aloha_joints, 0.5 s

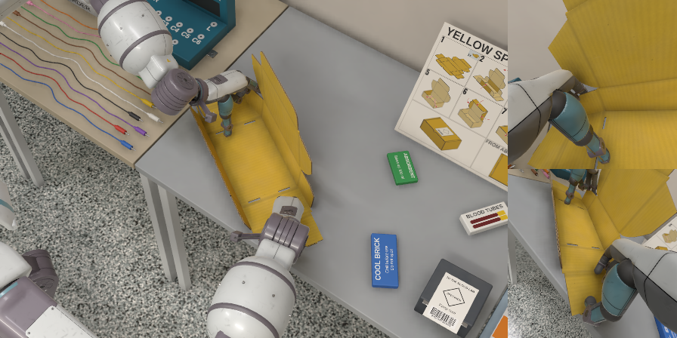R joints 85 60 -76 106 79 -44 -12, 683 -216 9, 2 1 -100, 59 81 2, 34, tips 21 21 139, 23 96 141, 8 54 93. L joints 104 44 -105 117 19 -82 120, 730 135 37, 31 -7 -95, -85 -46 -24, 84, tips 21 12 152, 22 -130 153, 8 -55 93. Torso joints 451. Base. Camera 326 -899 1483, 21 50 -84, 92 -39 0
[1.822, 0.764, -1.837, 2.038, 0.325, -1.436, 2.090, 0.71, 0.021, 0.012, 0.152, 0.022, -0.130, 0.153, 0.008, -0.055, 0.093, 1.483, 1.055, -1.328, 1.855, 1.377, -0.765, -0.218, 0.29, 0.021, 0.021, 0.139, 0.023, 0.096, 0.141, 0.008, 0.054, 0.093, 0.451, 0.000, 0.000, 0.000]

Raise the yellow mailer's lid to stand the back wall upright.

[1.803, 0.748, -1.858, 2.028, 0.260, -1.462, 2.118, 0.75, 0.024, 0.017, 0.150, 0.022, -0.129, 0.153, 0.008, -0.054, 0.093, 1.551, 0.989, -1.268, 1.667, 1.714, -0.971, -0.733, 0.51, 0.022, 0.004, 0.153, 0.021, 0.116, 0.155, 0.008, 0.055, 0.093, 0.450, 0.000, 0.000, 0.000]
